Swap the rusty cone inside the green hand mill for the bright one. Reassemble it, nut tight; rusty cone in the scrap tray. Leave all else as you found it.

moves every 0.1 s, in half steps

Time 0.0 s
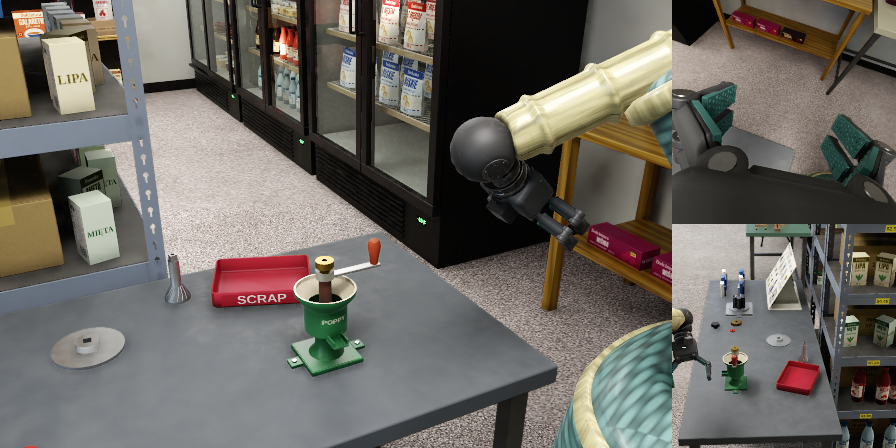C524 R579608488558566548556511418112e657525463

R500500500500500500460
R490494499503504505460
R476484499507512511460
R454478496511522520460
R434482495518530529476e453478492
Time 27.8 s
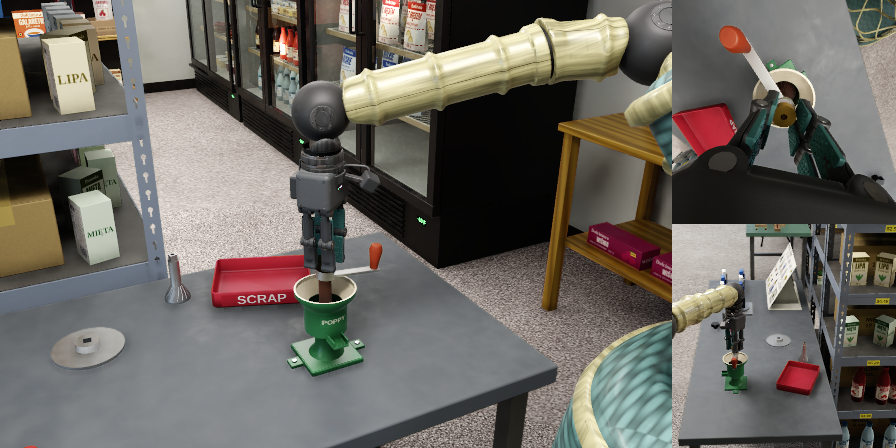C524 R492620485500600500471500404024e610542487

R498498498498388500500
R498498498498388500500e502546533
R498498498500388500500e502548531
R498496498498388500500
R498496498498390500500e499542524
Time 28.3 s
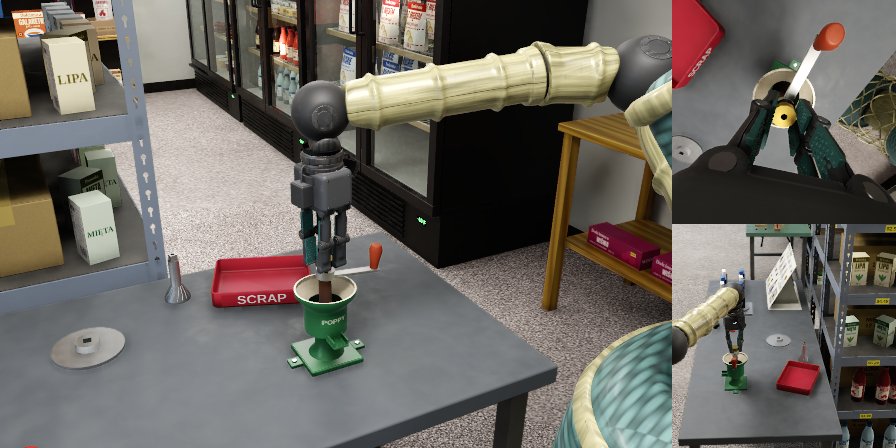C524 R492620485500600500568500426024e611554495

R498496498500392500500
R498496498500392500500e497538522
R500496498500392498500
R500496498500394498500e496536518
R498496498500394498500
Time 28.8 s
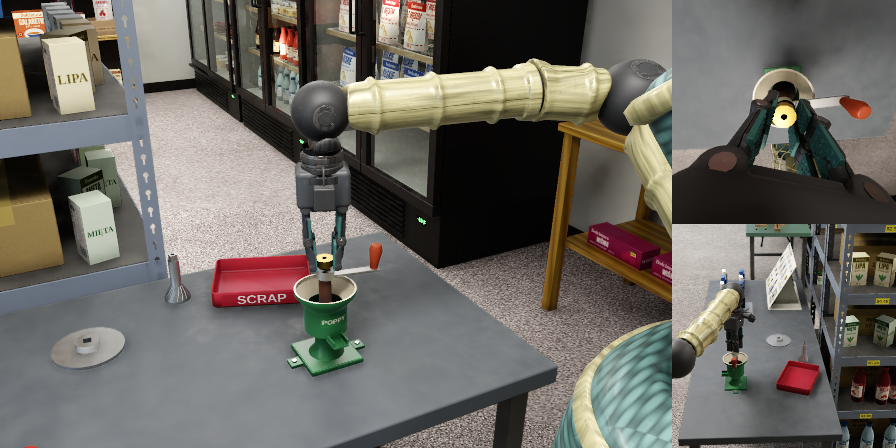C524 R492620485500600500599500517024e611564500

R498496498500392498500e494534515
R500496500500394498500
R500496500500400498500e494530513
R500496500500410498500
R500496500500436498500
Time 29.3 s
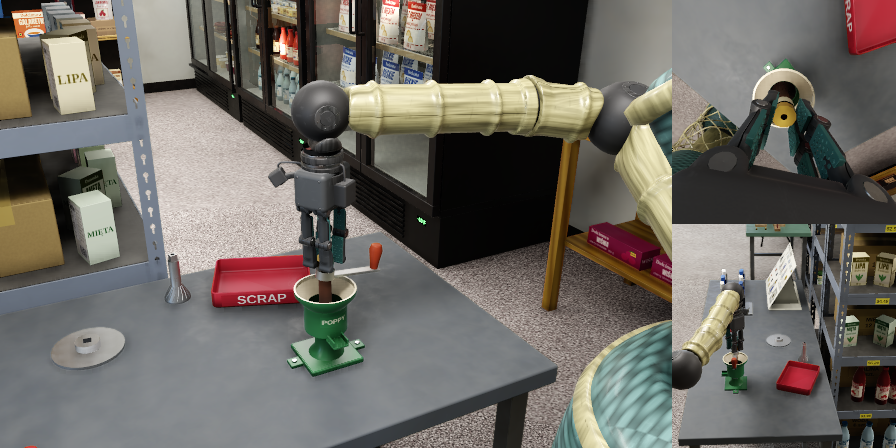C524 R492620485500600500544500590024e610572504

hold
R500496500500494498500
hold
R500500500500500500500
hold
hold
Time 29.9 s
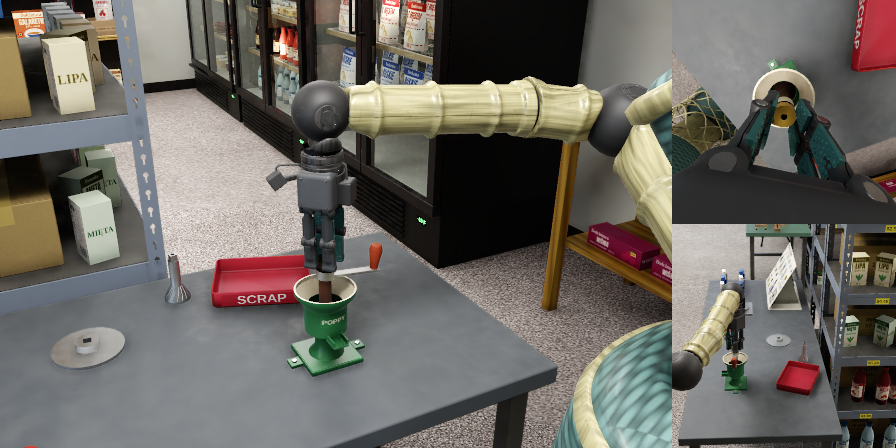C524 R492620485500600500533500595024e610573504

hold
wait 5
R500498500500508500516
R500496500500522498500
R500496498500556498500e499480492
R498498498502588500500
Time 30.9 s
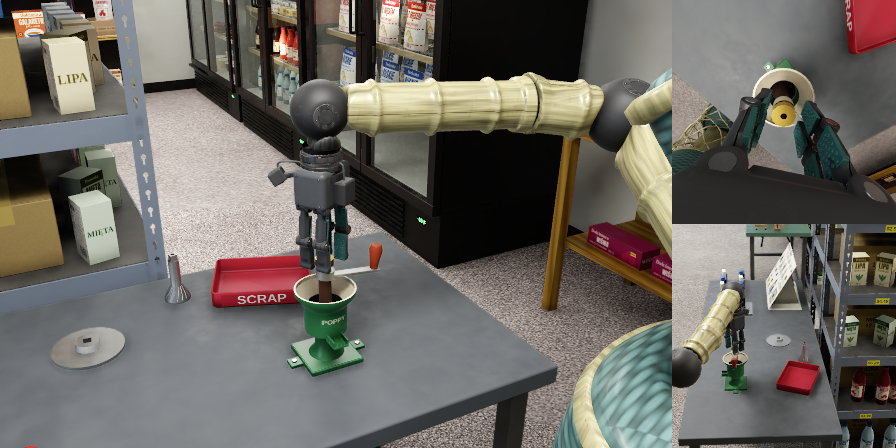C524 R492619485501600500559499581041e610571503

R500498498502602500500e504470486
R500498498500606500500
R500500500500608500500e502470486
R498500500500606500500
R500500500500606500500e502468484
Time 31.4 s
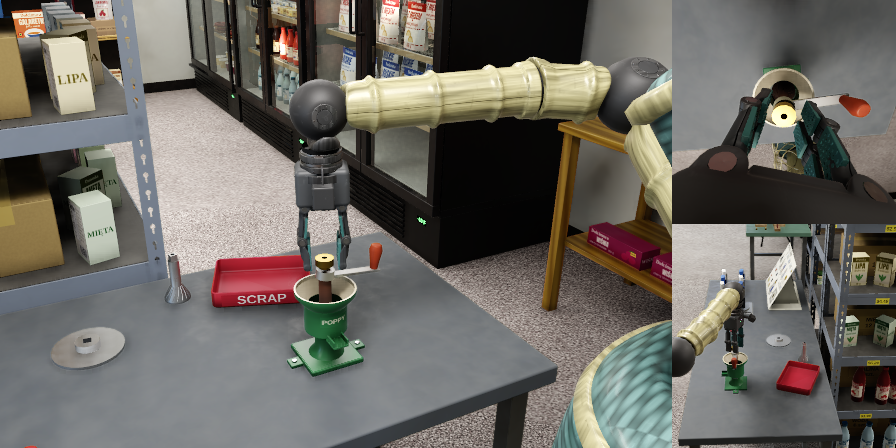C524 R492620485501600500600499496041e610562499

R500498498500606500500
R500500498502606500500e503464480
R498500498502606500500
R500500500500608500500e501464478
R500498500500610502500
